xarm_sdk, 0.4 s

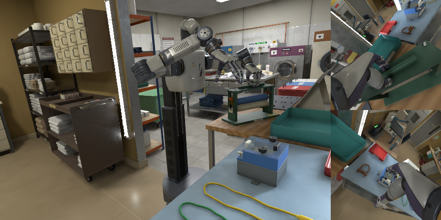R 518 -340 324, 0 0 -100, 100 0 0, 96, tips 15 -12 123, 21 106 124, 4 106 125, -13 107 122, -28 104 102. L 457 128 228, 0 -4 -100, -88 47 -2, 30, tips 15 -24 124, 24 -69 126, 6 -69 125, -10 -41 62, -22 -40 56. Base. Camera 912 -1178 444, -66 70 -26, 74 67 -8
right.set_servo_cartesian([517.6, -339.7, 324.5, 180.0, 0.0, 90.0])
right.set_gripper_position(850)
right.move_thumb(15.0, -12.0, 123.1)
right.move_index(21.1, 105.6, 124.2)
right.move_middle(4.0, 106.3, 125.3)
right.move_ring(-12.5, 106.7, 121.6)
right.move_little(-28.1, 104.4, 102.2)
left.set_servo_cartesian([456.5, 128.5, 228.1, -179.0, -2.0, -117.8])
left.set_gripper_position(263)
left.move_thumb(14.9, -24.3, 124.2)
left.move_index(23.9, -69.2, 125.5)
left.move_middle(6.0, -68.8, 125.1)
left.move_ring(-10.1, -40.5, 61.9)
left.move_little(-21.6, -40.0, 55.6)
base.move(0.0, 0.0, 0.0)

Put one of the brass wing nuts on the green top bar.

right.set_servo_cartesian([517.6, -339.7, 324.6, 180.0, 0.0, 90.0])
right.move_thumb(14.9, -12.0, 123.1)
left.set_servo_cartesian([456.6, 128.7, 263.2, -179.0, -2.0, -117.8])
left.set_gripper_position(250)
left.move_thumb(14.9, -25.3, 124.2)
left.move_index(23.9, -69.2, 125.4)
left.move_middle(6.0, -68.7, 125.1)
left.move_ring(-10.1, -40.6, 63.6)
left.move_little(-21.5, -39.9, 58.4)
base.move(0.0, -0.2, 0.0)
